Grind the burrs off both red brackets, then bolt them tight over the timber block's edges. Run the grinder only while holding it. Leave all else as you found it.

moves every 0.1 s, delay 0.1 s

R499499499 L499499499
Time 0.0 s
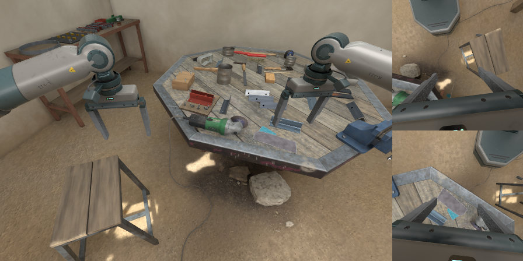C543 R589607375500600500401500488128e641551308 L440604353500600500401500488128e370554308 E494543

B503499502
B510495508
B521491516
B531486523
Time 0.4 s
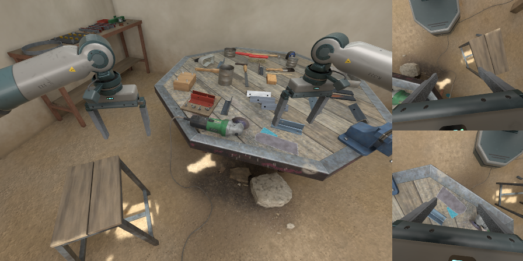C543 R589607375500600500401500488128e641551310 L440603354500600500401500488128e370555310 E494543

B540483529
B546480534
B551479538
B553478540
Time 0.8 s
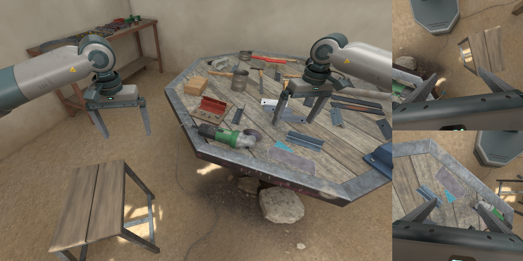C543 R588608375500600500401500488128e640551308 L440604354500600500401500488128e370554309 E494543

B552478540
B550479538
B546481534
B540483530
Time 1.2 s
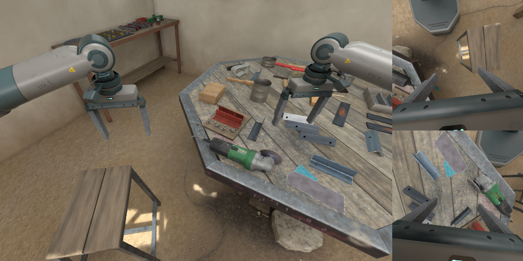C543 R588608374500600500401500488128e640551308 L440604353500600500401500488128e370554308 E494543

B531486524
B521490517
B511495508
hold
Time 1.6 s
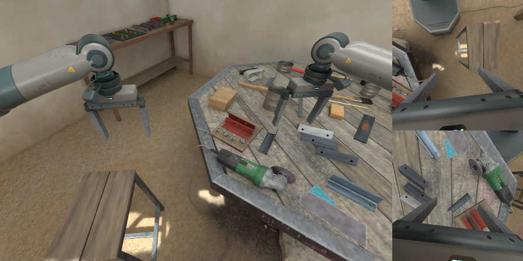C543 R588608374500600499401500488128e641550307 L440604352500600500401500488128e370554307 E494543

hold
hold
hold
hold
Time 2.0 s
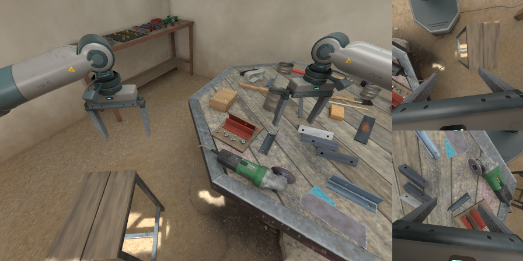C543 R589607375500600500401500488128e641551308 L440603353500600500401500488128e370554309 E494543

hold
hold
hold
hold
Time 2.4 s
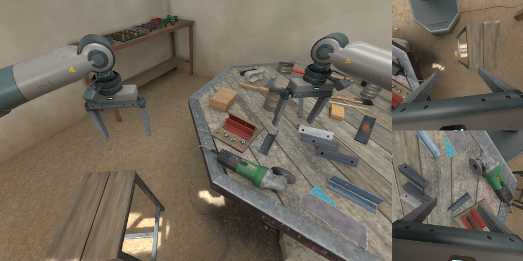C543 R589607375500600500401500488128e641551308 L440604353500600500401500488128e370554308 E494543

hold
E497500
E478500
E448501
E416502
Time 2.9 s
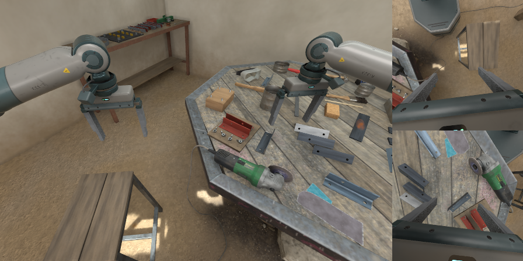C543 R577607381500600500402500480128e634551319 L431604348500600500402500481128e364554298 E489543

E397502
E399502
E421502
hold
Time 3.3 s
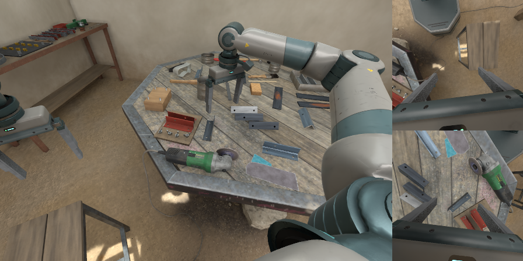C544 R510607400500600500418500443128e588551365 L389603311500600500418500443128e348554239 E466544

hold
hold
hold
hold
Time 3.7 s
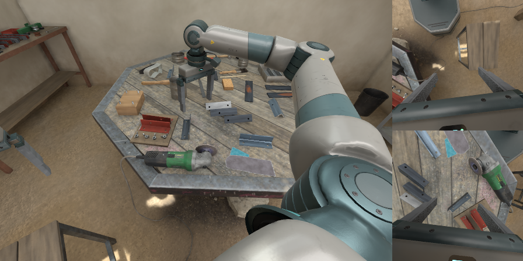C544 R498607400500600500422500437128e577551372 L383603303500600500422500437128e348554228 E461544

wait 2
R498498494500507501496 L511502504500497496500e502497507
R495496488500516503482 L523505511499494492491e504496513
R491494479500529505500 L542509522498490485500e509504524
R489492472499540508469 L558513531497486479493e513515532
R486491466498548509500 L570515538496484474500e518526540
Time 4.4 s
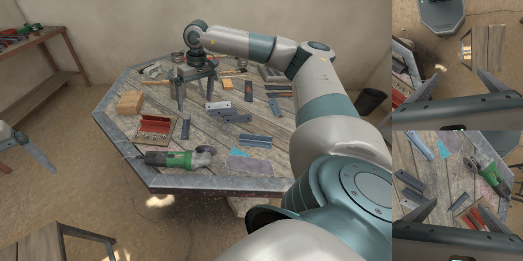C544 R496606396497600500411497454128e579550371 L391605308510599499427507432112e350555234 E461544

R484490463496552510460 L576516541495482472494e521533541
R483488461494554511476 L579515543493482471500e524536541
R483488461492555511482 L579515543492482471493
R484489460491555511500 L579515543490483470500
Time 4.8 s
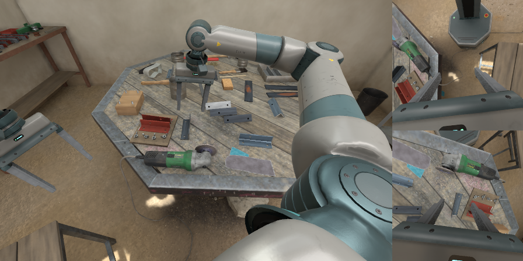C544 R491603385486599502402486510071e584550369 L415611321540592497446521418099e357565247 E461544

R484489461489555511487 L579514543489483470493
R484489461488555512500 L578514543487484471500
R483489461486554512486e506498497 L578513543486485471494
R483489461485554512500e506498498 L576514542486487472500
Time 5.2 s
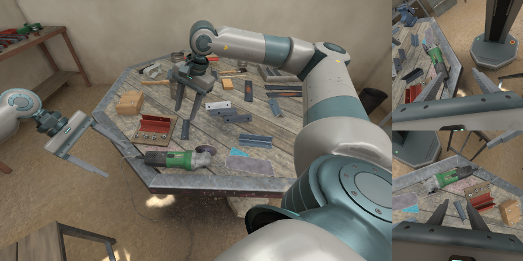C544 R486600373474597503428479566044e587550368 L440616336568573496470523407086e369580260 E461544

R483488461483553512487e505496498 L573515541486488474500
R483491463482550512500 L564520537489491479500
R483495466483546511500 L555525531491493484500
R483504473486536509500 L541525523495496490500
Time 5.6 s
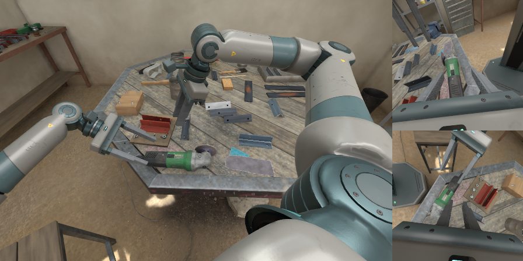C544 R480597361464593504480488597030e587549367 L463621349586551496487514402086e385593271 E461544

R482514480489526507500 L528523516498497495497
R484519488493515504500 L515515508500498498497
R488519494497507502497 L507508503
R492513498499502501497
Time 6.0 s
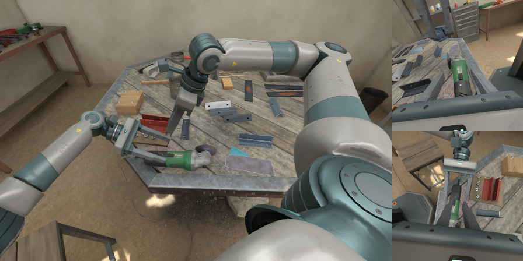C544 R475601355458591504509499600030e585551368 L472628355589545497491511401083e392597274 E461544

hold
hold
hold
hold
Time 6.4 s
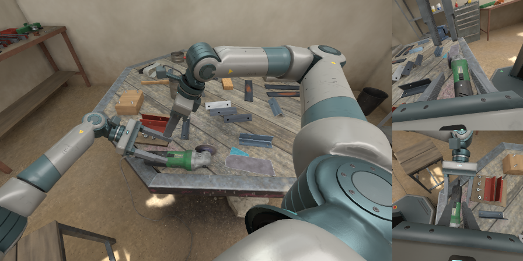C544 R473603355458591504510500600027e584552369 L473628355589545497491511401083e392597274 E461544

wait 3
R500499498
R500498497 L500498498
hold
hold
R500498498 L500498498
